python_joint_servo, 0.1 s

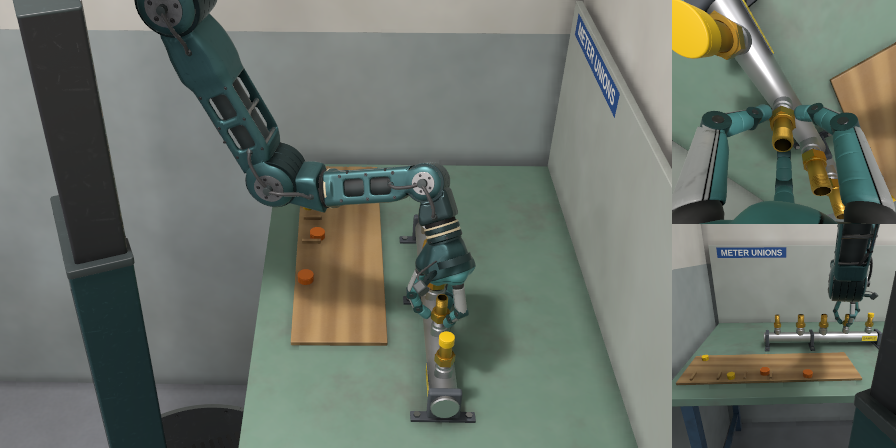R joints 35 20 84 -29 -77 -132, 421 -305 931, -1 1 -100, -11 99 1, 32, tips 0 -25 152, 20 11 152, -21 12 152. Torso joints 811. Base. Camera -158 -1288 1960, 29 75 -60, 93 -36 0
arm.servo_j([0.615, 0.341, 1.465, -0.514, -1.338, -2.301])
arm.gripper.move(0.032)
arm.move_thumb(0.000, -0.025, 0.152)
arm.move_index(0.020, 0.011, 0.152)
arm.move_middle(-0.021, 0.012, 0.152)
torso.move(0.811)
base.move(0.000, 0.000, 0.000)

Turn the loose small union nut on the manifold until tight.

arm.servo_j([0.680, 0.287, 1.545, -0.241, -1.179, -2.768])
arm.gripper.move(0.026)
arm.move_thumb(0.000, -0.023, 0.151)
arm.move_index(0.015, 0.009, 0.151)
arm.move_middle(-0.017, 0.009, 0.151)
